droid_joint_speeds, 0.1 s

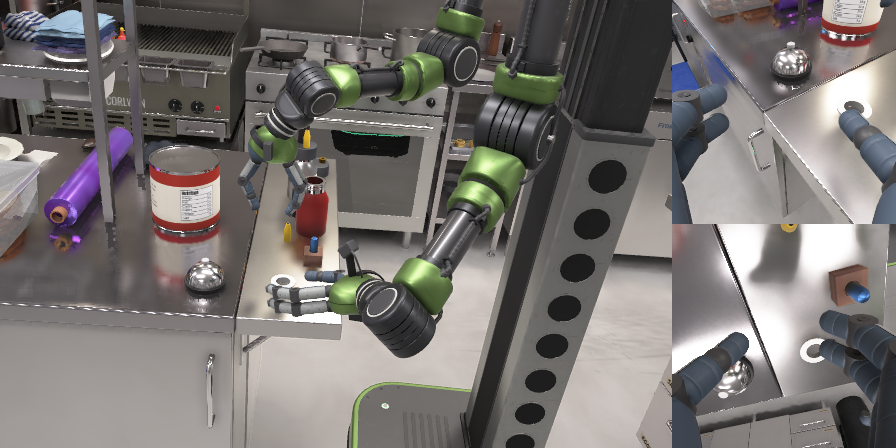R joints -42 7 86 -27 -66 -126, 456 71 118, -5 6 -100, -99 9 6, 51, tips 0 -35 145, 12 34 146, -12 34 146. L joints 56 -6 68 54 -111 -36, 388 292 88, 84 -46 -30, -51 -85 -12, 81, tips 0 50 146, 12 -48 147, -12 -48 147. Torso joints 818. Base. Camera 330 1110 652, 0 -88 -48, -99 -5 9

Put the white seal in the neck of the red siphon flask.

[-0.27, 0.14, -0.37, 0.01, 0.33, -0.25, 0.59, 0.000, 0.000, 0.000, 0.000, 0.000, 0.000, 0.000, 0.000, 0.000, 0.02, -0.18, 0.05, 0.19, -0.05, 0.01, 0.35, 0.000, 0.000, 0.000, 0.000, 0.000, 0.000, 0.000, 0.000, 0.000, 0.000, 0.000, 0.000, 0.00]
